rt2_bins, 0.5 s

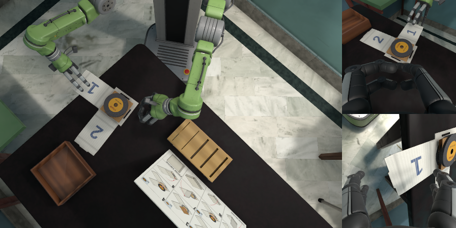R 508 -365 865, 26 41 -87, 57 66 49, 126, tips 18 -81 142, 18 81 142, -18 81 142, -18 -81 143. L 615 -32 983, 0 -73 -68, -100 -1 0, 0, tips 0 0 146, 18 -11 108, -18 -11 108, -18 11 108. Base. Camera 810 119 1951, -19 -3 -98, -18 98 1

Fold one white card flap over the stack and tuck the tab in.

0 100 70 92 156 92 166 0 128 128 128 128 128 128 128 128 128 128 128 128 134 92 91 129 127 110 255 128 128 128 128 128 128 128 128 128 128 128 128 128 128 128
